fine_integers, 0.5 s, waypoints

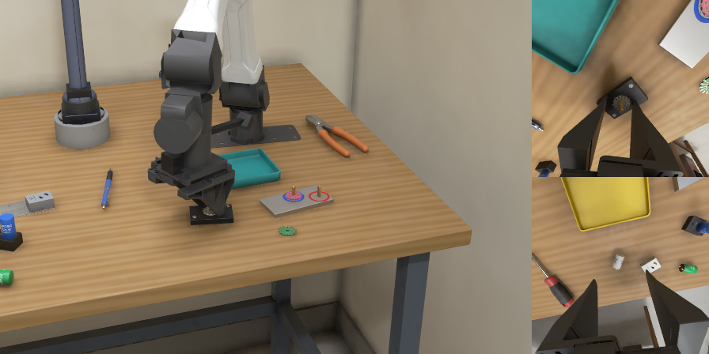R 398 -296 118, -6 -1 -100, -3 100 -1, 75. L 335 186 23, 2 -5 -100, 84 55 -1, 40. Camera 1540 -6 726, -86 20 -47, 22 97 1
39807,-29564,11786,425,-30783,178,7500,33482,18642,2256,14714,27276,-586,4011

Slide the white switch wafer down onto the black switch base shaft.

39805,-29557,11786,428,-30783,178,7500,33174,18795,5784,14759,27325,-592,4011
